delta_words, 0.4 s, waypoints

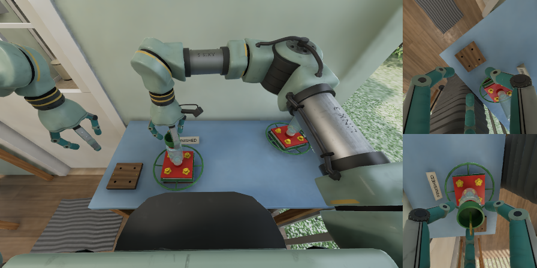R -98 358 298, -1 100 -1, -56 -2 -83, 64, tips 0 -40 147, 35 20 146, -35 20 146. L -359 350 273, 1 100 0, 9 0 100, 65, tips 0 41 147, 35 -21 147, -35 -20 146. Base. Camera 599, 0 75 66, 100 0 0

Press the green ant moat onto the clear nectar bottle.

R right 22 up 69 near 4 tipaway 0t500500500i501500500m500500500 L right 0 open 1t500501500i500500500m499501500 B500500500
